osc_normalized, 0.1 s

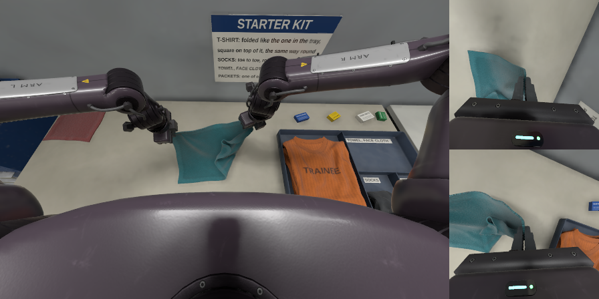R 490 -108 212, 32 1 -95, 37 -92 12, 3. L 445 209 212, 32 2 -95, 94 10 32, 3. Base. Head 0 63. Camera 120 1 717, 45 0 -89, 0 -100 0

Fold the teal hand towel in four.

[-0.006, -0.015, 0.037, -0.037, -0.013, 0.110, 1.00, 0.010, 0.009, 0.035, 0.004, -0.016, -0.012, 1.00, 0.000, 0.000, 0.000, 0.000, 0.000]
